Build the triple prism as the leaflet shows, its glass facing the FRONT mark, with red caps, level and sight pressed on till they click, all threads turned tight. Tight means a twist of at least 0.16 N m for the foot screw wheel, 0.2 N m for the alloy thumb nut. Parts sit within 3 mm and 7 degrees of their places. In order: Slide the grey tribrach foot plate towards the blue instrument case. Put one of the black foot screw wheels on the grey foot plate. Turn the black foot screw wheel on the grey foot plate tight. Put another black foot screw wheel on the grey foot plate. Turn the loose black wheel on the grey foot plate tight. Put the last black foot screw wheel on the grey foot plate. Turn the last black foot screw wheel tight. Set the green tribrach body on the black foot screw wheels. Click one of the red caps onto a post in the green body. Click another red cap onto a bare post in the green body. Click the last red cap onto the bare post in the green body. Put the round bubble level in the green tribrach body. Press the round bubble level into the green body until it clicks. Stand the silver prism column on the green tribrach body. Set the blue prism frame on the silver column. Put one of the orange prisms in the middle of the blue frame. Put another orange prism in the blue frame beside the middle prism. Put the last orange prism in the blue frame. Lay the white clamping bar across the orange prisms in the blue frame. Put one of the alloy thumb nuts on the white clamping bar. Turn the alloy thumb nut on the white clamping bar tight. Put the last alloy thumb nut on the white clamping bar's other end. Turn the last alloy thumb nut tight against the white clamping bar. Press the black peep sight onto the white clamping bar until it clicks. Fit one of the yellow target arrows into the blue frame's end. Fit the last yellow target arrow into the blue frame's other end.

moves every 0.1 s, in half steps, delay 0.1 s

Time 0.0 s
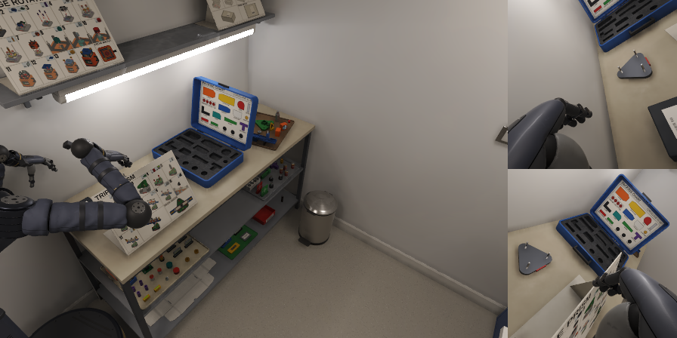C540 R364716504500600500538500592096t515488623i521606624m504606625r487607622l472604602e411699431 L275739521500600500462500408096t515512623i521394624m504394625r487393622l472396602e228754470

hold
E492501
E471502
E440505
E406508
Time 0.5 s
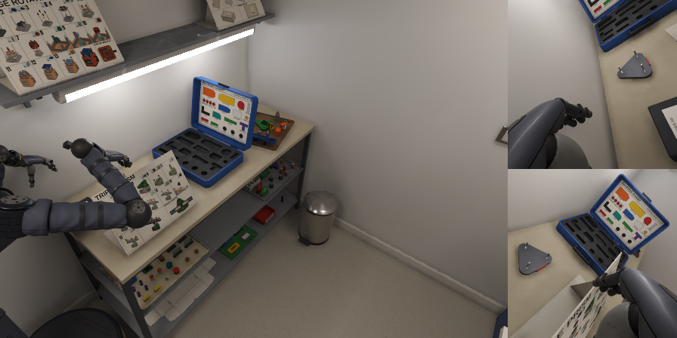C540 R364716504500600500538500592096t515488623i521606624m504606625r487607622l472604602e411699431 L275739521500600500462500408096t515512623i521394624m504394625r487393622l472396602e228754470

E378510
E359512
E350512
E352512
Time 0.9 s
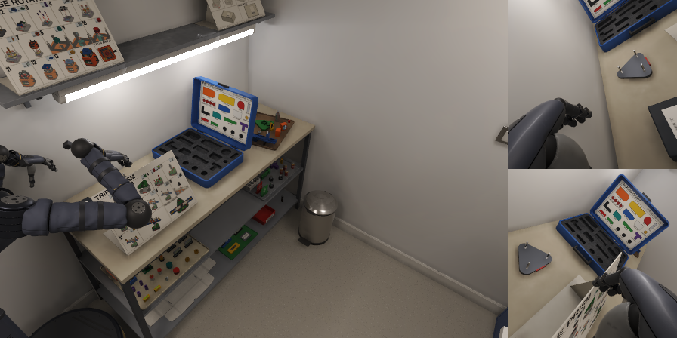C540 R364716504500600500538500592096t515488623i521606624m504606625r487607622l472604602e411699431 L275739521500600500462500408096t515512623i521394624m504394625r487393622l472396602e228754470

E366511
E390509
E423507
hold
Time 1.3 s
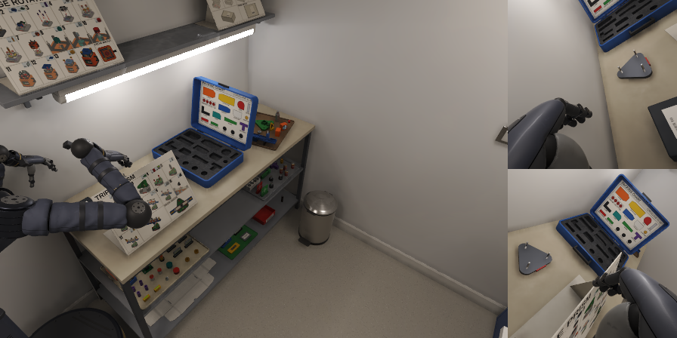C540 R364716504500600500538500592096t515488623i521606624m504606625r487607622l472604602e411699431 L275739521500600500462500408096t515512623i521394624m504394625r487393622l472396602e228754470

hold
hold
hold
hold
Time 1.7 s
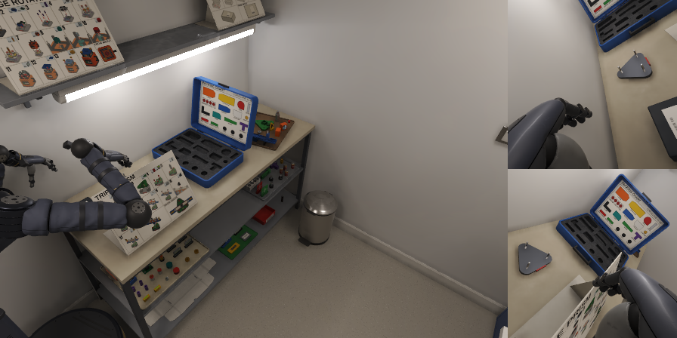C540 R364716504500600500538500592096t515488623i521606624m504606625r487607622l472604602e411699431 L275739521500600500462500408096t515512623i521394624m504394625r487393622l472396602e228754470

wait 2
L510490507506500498500e493494519
L524478518511500495500e487488539
L540462530519500492500e485478561
L551450539524500491500e503476562
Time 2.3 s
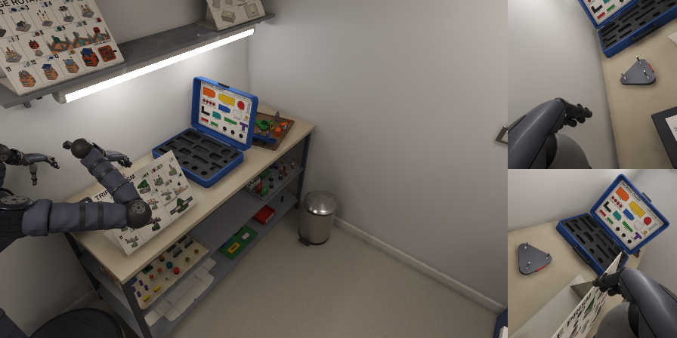C540 R364716503500600500538500592096t515488623i521606624m504606625r487607622l472604602e411699431 L279737522502600504462504408096t515512623i521394624m504394625r487393622l472396602e227753473

L499506504498500499500
L499506502
hold
hold
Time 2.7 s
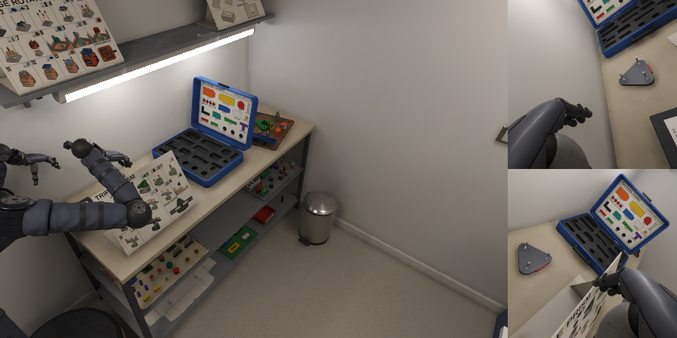C540 R365717504500600500538500592096t515488623i521606624m504606625r487607622l472604602e411699431 L279737522502600503462504408096t515512623i521394624m504394625r487393622l472396602e227753474

hold
B500500498
B500500490
B500500475
B500500459
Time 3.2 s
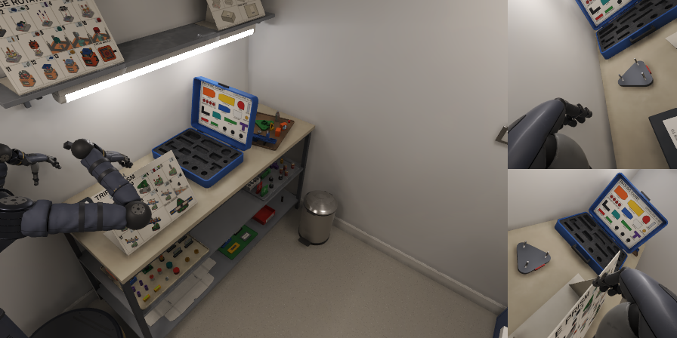C540 R367716501500600500541500591096t515488623i521606624m504606625r487607622l472604602e412699427 L282737522503600503459504409096t515512623i521394624m504394625r487393622l472396602e229753475

L506500498 B500500447
R505500496 B500500437
R504500494 L503498497 B500500430
B500500426
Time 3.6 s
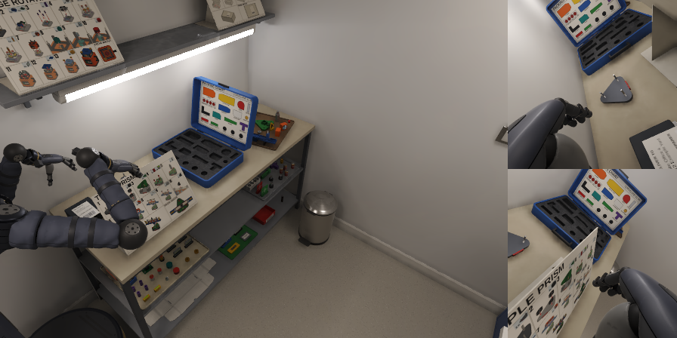C540 R383716483500600500557500582096t515488623i521606624m504606625r487607622l472604602e413699402 L302737520503600503443504418096t515512623i521394624m504394625r487393622l472396602e242753483

B500500426
B500500429
B500500435
B500500444
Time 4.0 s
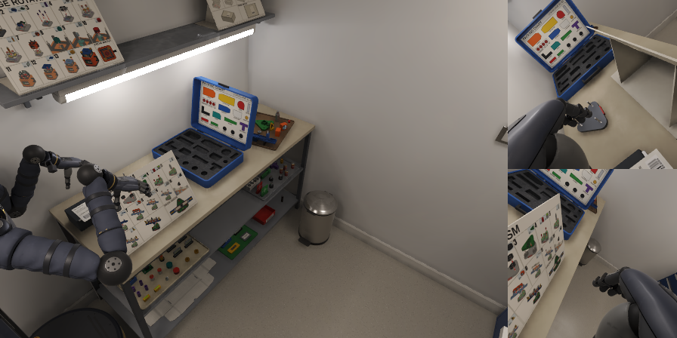C540 R394716462500600500571500570096t515488623i521606624m504606625r487607622l472604602e409699380 L322737513503600502429504430096t515512623i521394624m504394625r487393622l472396602e254753488

R498500501 B500500455
B500500469
R499500504 L497500503 B500500484
R497500506
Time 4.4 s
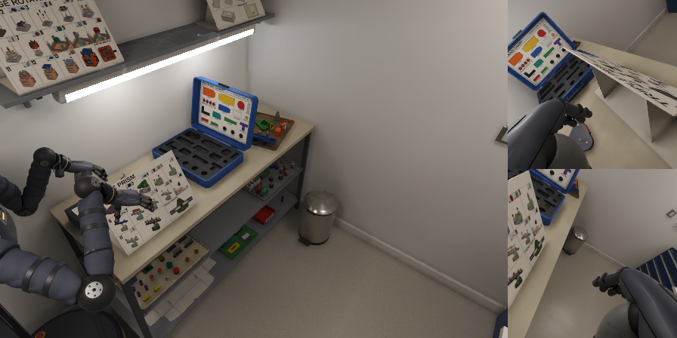C540 R400717447500600500579500561096t515488623i521606624m504606625r487607622l472604602e403699361 L335737507503600502421504439096t515512623i521394624m504394625r487393622l472396602e266753491

hold
hold
hold
hold
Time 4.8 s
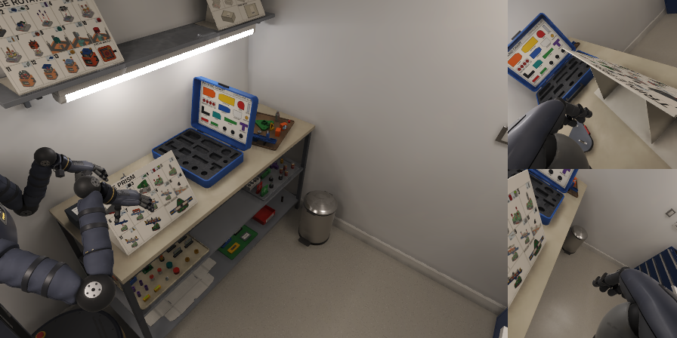C540 R399717448500600500579500561096t515488623i521606624m504606625r487607622l472604602e404699362 L334737507504600502421504439096t515512623i521394624m504394625r487393622l472396602e266753491

L523494522507500490500e493494521
L546488547514500483500e492490528
L561490566516500480500e498490526
L565494576514500480500
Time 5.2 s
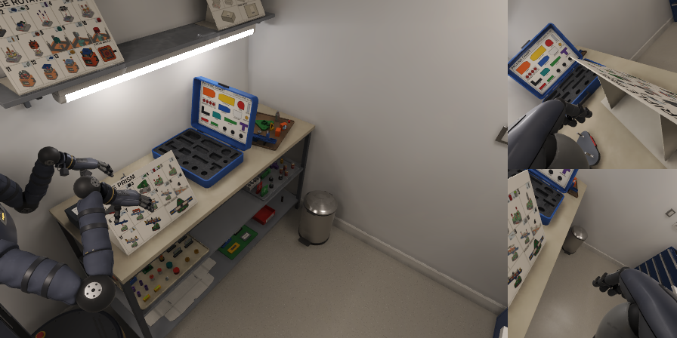C540 R399716448500600500579500561096t515488623i521606624m504606625r487607622l472604602e404699362 L343735516513599510422516440096t515512623i521394624m504394625r487393622l472396602e265752495

L563502579511500486500
L554508574508500488500
L532508547
L510504518
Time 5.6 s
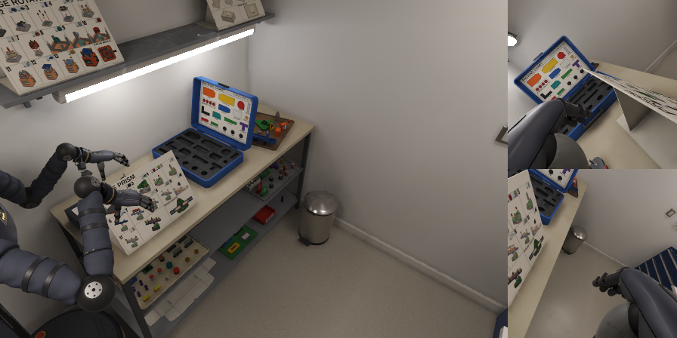C540 R400717448500600500579500561096t515488623i521606624m504606625r487607622l472604602e404699362 L354736530521597515423526441096t515512623i521394624m504394625r487393622l472396602e267750499

hold
hold
hold
hold
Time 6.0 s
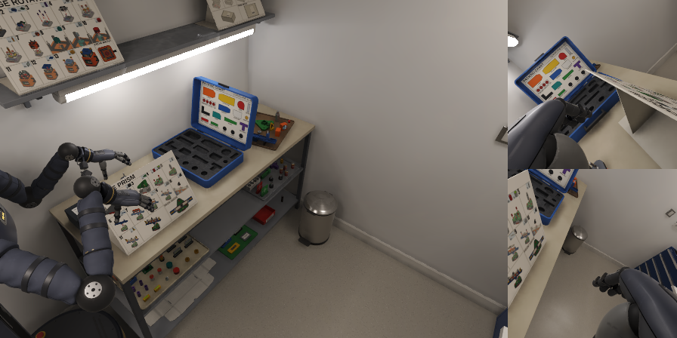C540 R399717448500600500579500561096t515488623i521606624m504606625r487607622l472604602e404699362 L354736530521597515423526441096t515512623i521394624m504394625r487393622l472396602e267750499

L510486507507500493500
L519468515512500484500
L525452521516500477500
L530442523521500473500
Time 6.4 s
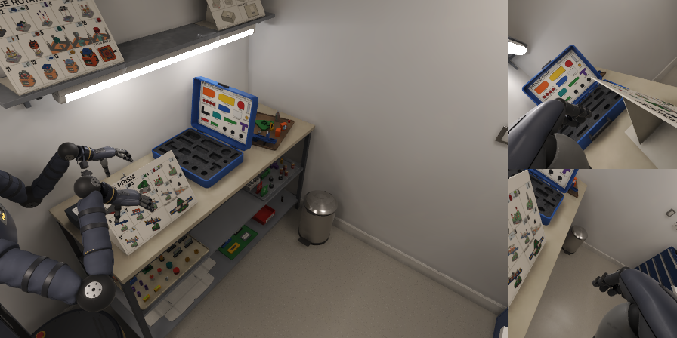C540 R399717448500600500579500561096t515488623i521606624m504606625r487607622l472604602e404699362 L357732533528594521426535443096t515512623i521394624m504394625r487393622l472396602e267750499

L530434523523500470500
L529432522525500468500
L523430519525500468500
L520432516523500470500
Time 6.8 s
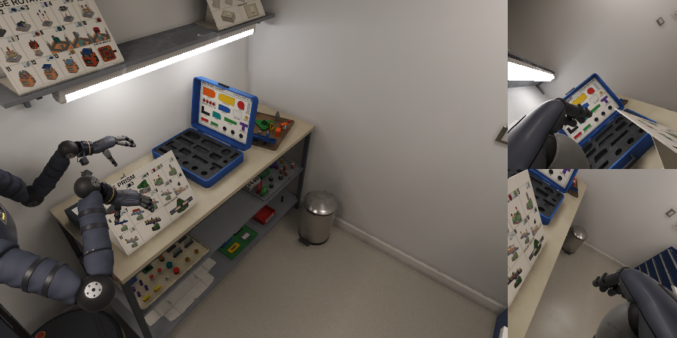C540 R400717448500600500579500561096t515488623i521606624m504606625r487607622l472604602e404699362 L365715539550578538438563453096t515512623i521394624m504394625r487393622l472396602e269749500

L514440511519500474500
L510454507514500480500
L504474504508500488500
hold
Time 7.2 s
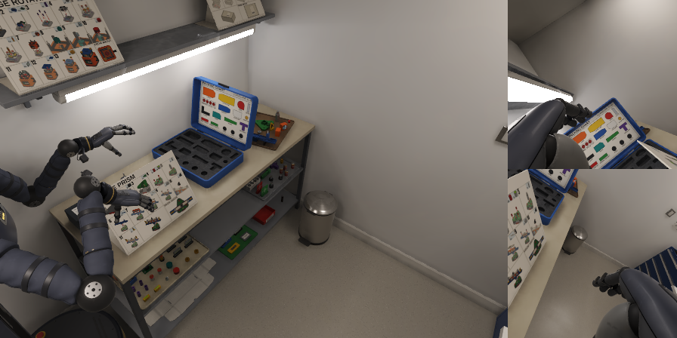C540 R399717448500600500579500561096t515488623i521606624m504606625r487607622l472604602e404699362 L368705541561565545448576460096t515512623i521394624m504394625r487393622l472396602e270749500

hold
hold
L500500500 B500500496
B500500484
B500500468
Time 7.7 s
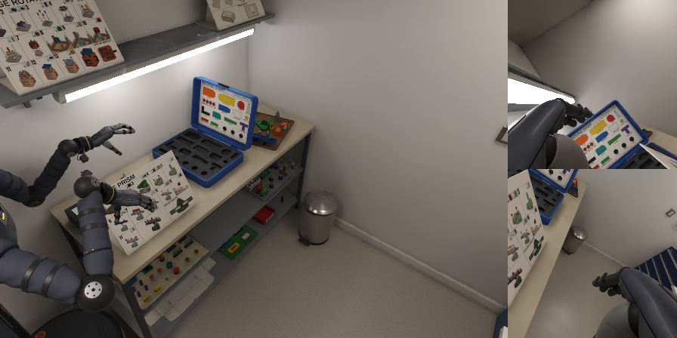C540 R400717447500600500580500560096t515488623i521606624m504606625r487607622l472604602e403699360 L368705541561565545448576461096t515512623i521394624m504394625r487393622l472396602e272749500

R501500496 L504500496 B500500453
B500500441
B500500432
R500500497 L501498498 B500500429
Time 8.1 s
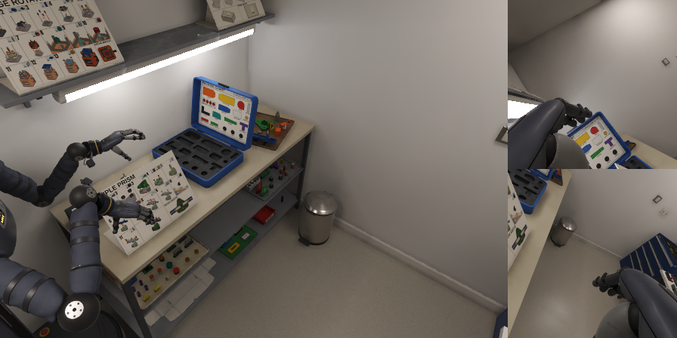C540 R403717432500600500587500550096t515488623i521606624m504606625r487607622l472604602e396699346 L384705528566565537443576467096t515512623i521394624m504394625r487393622l472396602e282749500

B500500431
B500500437
B500500446
L497500501 B500500459
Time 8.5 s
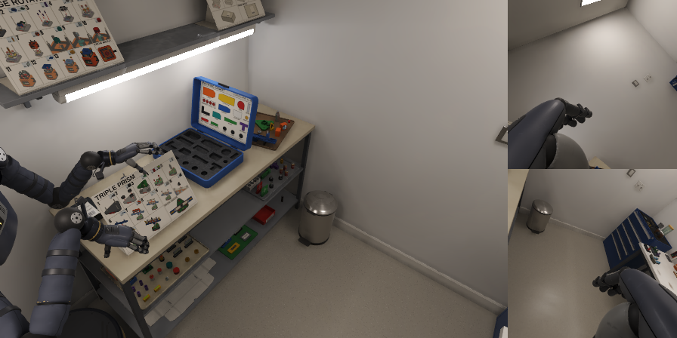C540 R405717403500600500596500530096t515488623i521606624m504606625r487607622l472604602e377699319 L408705501573565522438576481096t515512623i521394624m504394625r487393622l472396602e304749496

B500500475
R500500504 L499500504
R500500506 L497500508
hold
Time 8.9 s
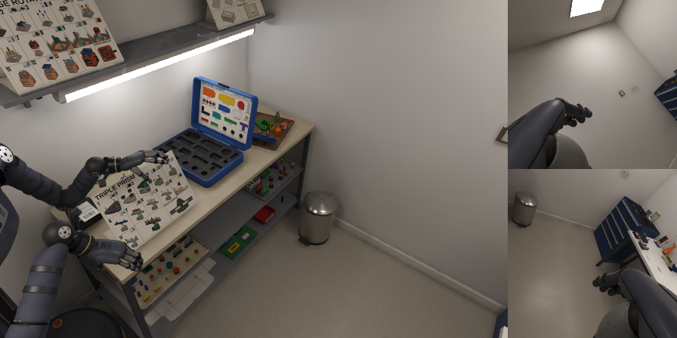C540 R404717395500600500597500523096t515488623i521606624m504606625r487607622l472604602e373699315 L413704493574565517436576485096t515512623i521394624m504394625r487393622l472396602e307749495

hold
hold
hold
L501500498
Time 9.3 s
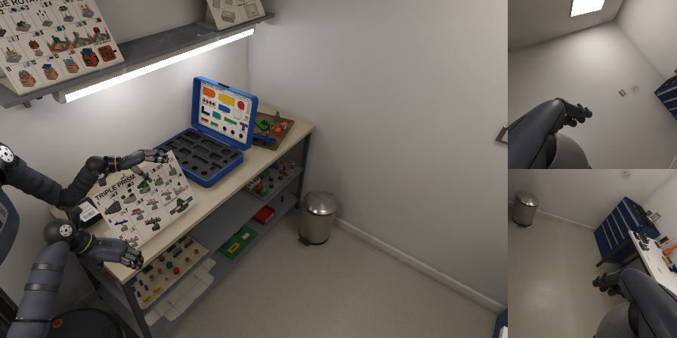C540 R404717396500600500597500524096t515488623i521606624m504606625r487607622l472604602e373699315 L413704494574565517437576485096t515512623i521394624m504394625r487393622l472396602e307749495

hold
hold
hold
E502500
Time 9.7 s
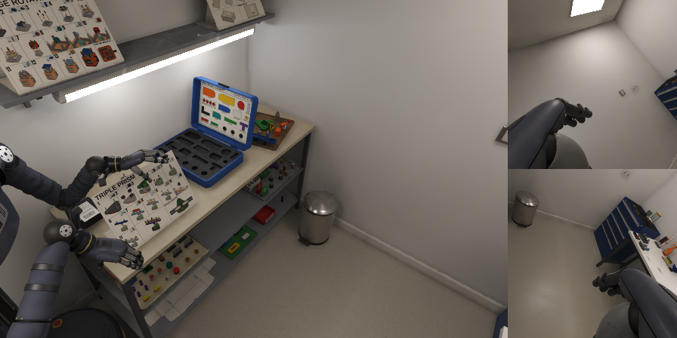C540 R404717396500600500597500524096t515488623i521606624m504606625r487607622l472604602e373699315 L413705494574565517437576485096t515512623i521394624m504394625r487393622l472396602e307749495

E514500
E536500
E565501
E593502
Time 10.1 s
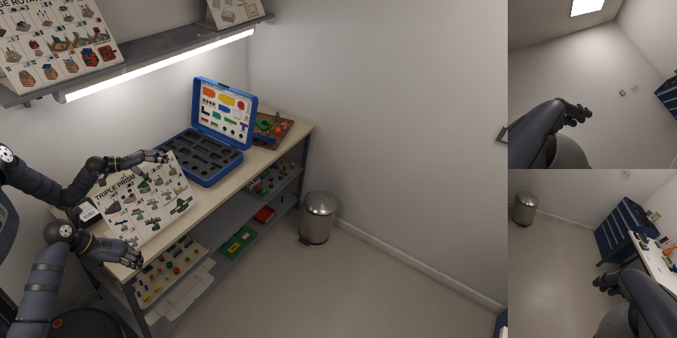C540 R404717396500600500597500524096t515488623i521606624m504606625r487607622l472604602e373699315 L413705494574565517437576485096t515512623i521394624m504394625r487393622l472396602e307749495

E619502
E640502
E657503
E668503
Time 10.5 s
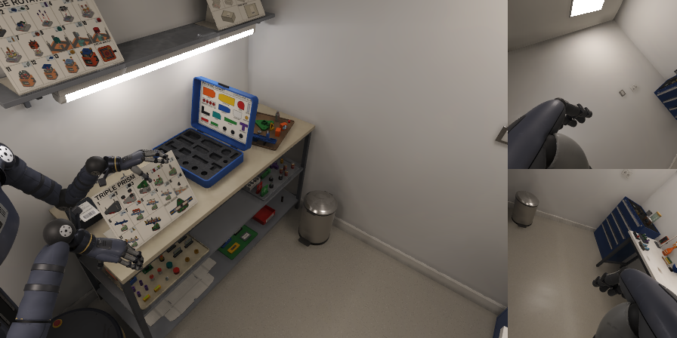C540 R404717396500600500597500524096t515488623i521606624m504606625r487607622l472604602e373699315 L413705494574565517437576485096t515512623i521394624m504394625r487393622l472396602e307749495

E673503
E672503
E665503
E651503
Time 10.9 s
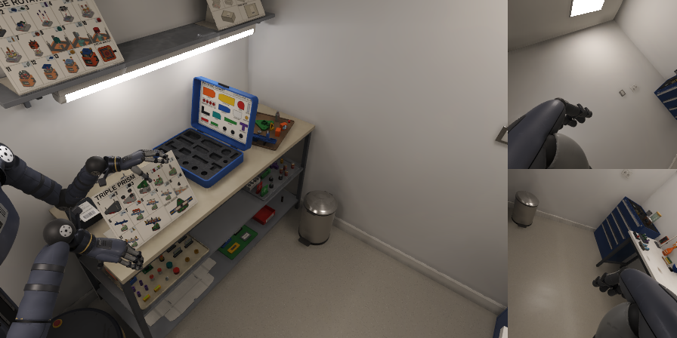C540 R404717396500600500597500524096t515488623i521606624m504606625r487607622l472604602e373699315 L413705494574565517437576485096t515512623i521394624m504394625r487393622l472396602e307749495

E632502
E608502
E581501
E551501
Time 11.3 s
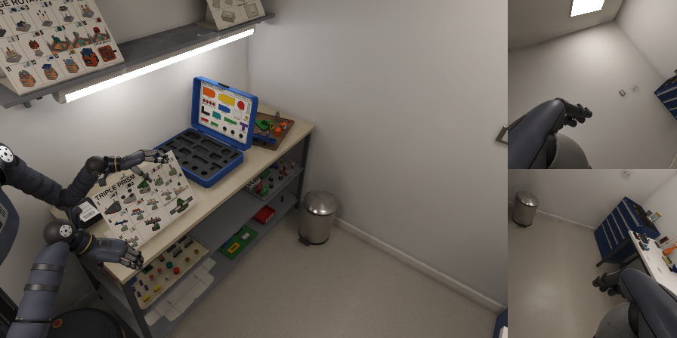C540 R404717396500600500597500524096t515488623i521606624m504606625r487607622l472604602e373699315 L413705494574565517437576485096t515512623i521394624m504394625r487393622l472396602e307749495

hold
hold
hold
hold
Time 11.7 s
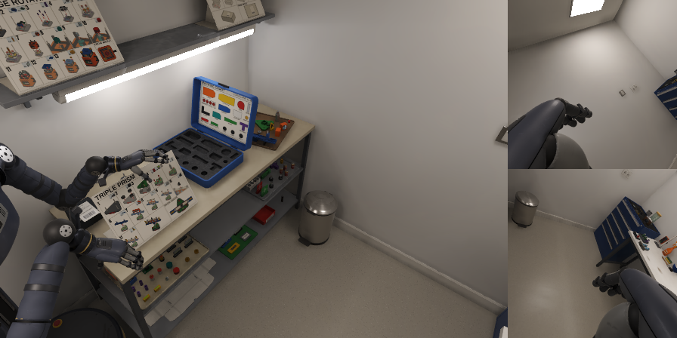C540 R404717396500600500597500524096t515488623i521606624m504606625r487607622l472604602e373699315 L413705494574565517437576485096t515512623i521394624m504394625r487393622l472396602e307749495

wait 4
Li501500500r500513502l500503502
Li502500500m501500500r500540494l502524507
Lm502500500r502561468l506556494
Li502500500m502500500r503552450l507561465
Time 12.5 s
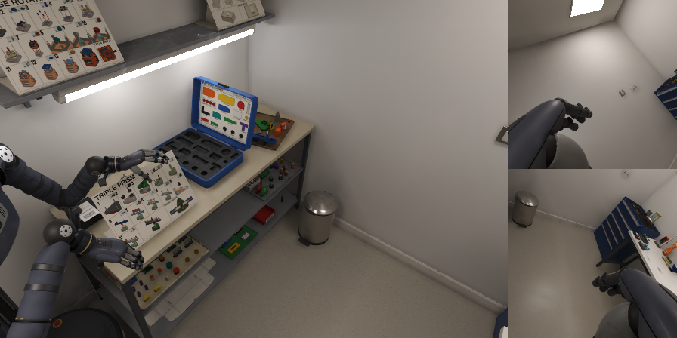C540 R404717396500600500597500524096t515488623i521606624m504606625r487607622l472604602e373699315 L413705494574565517437576485096t515512623i522395624m504394625r487421620l473410608e307749495

Lr502525454l504539454
Lr501505474l502510464
Ll500500488
Lt500499501i500503501m500502500r500500496l501499495
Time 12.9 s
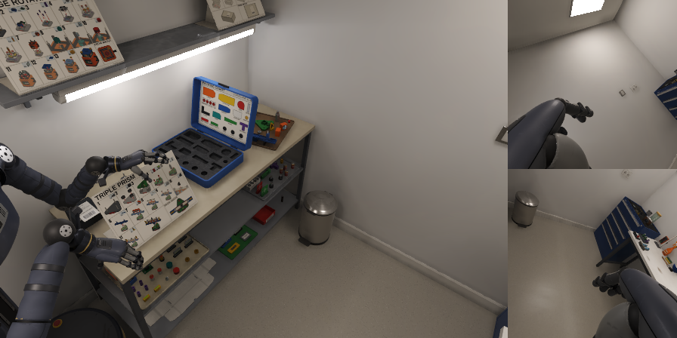C540 R404717396500600500597500524096t515488623i521606624m504606625r487607622l472604602e373699315 L413705494574565517437576485096t515512623i524395624m506394625r490460570l478462565e307749495

L494502511499496501500t500490501i500513501m500510500
L486504528497490506500t500489501i500515501m500512500r500500499
L472508555494482511500t500485501i500512500m500512500l500500499
L461512580493474515500t500487500i500510499m500512500
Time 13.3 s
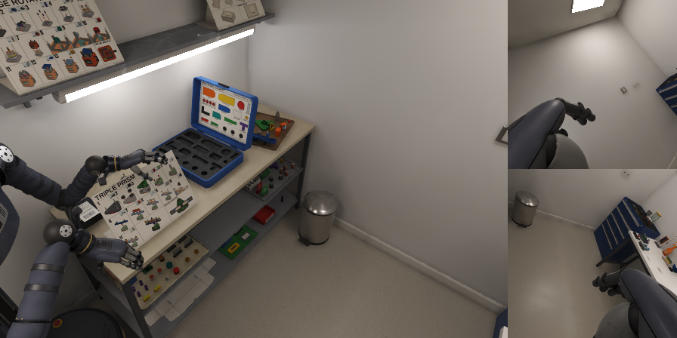C540 R404717396500600500597500524096t515488623i521606624m504606625r487607622l472604602e373699315 L411705498571568520435574480081t515502624i524408626m506404625r490460566l479461560e306749496

L452518597490470518500t500487500i500511500m500512500
L445522604486466520500t500487500i500512500m500512500
L444530603486464520500t500488500i500512500m500512500
L444536597486466520500t500490500i500512500m500512500
